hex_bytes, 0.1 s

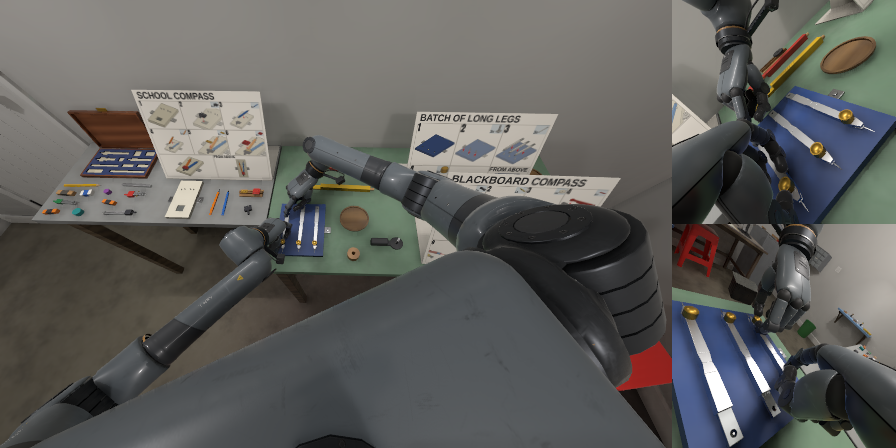R -126 675 442, -12 99 -8, -84 -14 -52, 0, tips 35 77 94, 30 110 120, 6 40 65, -13 38 59. L -177 672 300, -1 100 0, -27 -1 -96, 9, tips 17 -29 107, 26 -64 109, 6 -44 75, -13 -41 66. Base. Head -24 61. Camera 696, 0 88 48, 100 0 0

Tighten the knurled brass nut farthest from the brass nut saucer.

800800800800800800FFF800800800800800800800800800800800800800800800800800800E96800800800800800800800800800800800800800800800800800
